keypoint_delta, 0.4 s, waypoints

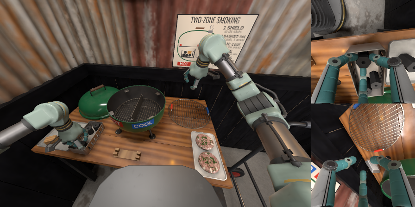R 217 305 551, 0 91 42, -91 18 -37, 40, tips 0 -28 146, 24 14 146, -24 14 147. L -394 520 281, 0 100 0, -97 0 -25, 32, tips 0 25 146, 20 -11 146, -21 -12 146. Base. Head 0 40. Camera 570, 0 65 76, 100 0 0

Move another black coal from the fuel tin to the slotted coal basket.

R500500500504499501496501498t500500500i500500500m500500500 L501501500492499498505499501t500502500i505497500m498498500 B500500500
